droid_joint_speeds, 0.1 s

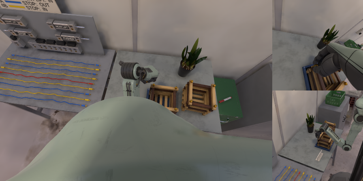R joints 9 2 133 -31 -108 39, 468 -151 208, 0 0 -100, 43 -90 0, 4, tips 19 43 148, 32 66 150, 8 67 149, -14 52 67. Torso joints 779. Base. Camera 92 -12 878, 43 -8 -90, -19 -98 0

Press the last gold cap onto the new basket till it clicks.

[0.00, -0.02, 0.03, 0.00, -0.01, -0.01, 1.00, 0.000, 0.000, 0.000, 0.000, 0.000, 0.000, 0.000, 0.000, 0.000, 0.000, 0.000, 0.000, 0.000, -0.025, 0.000, 0.00]
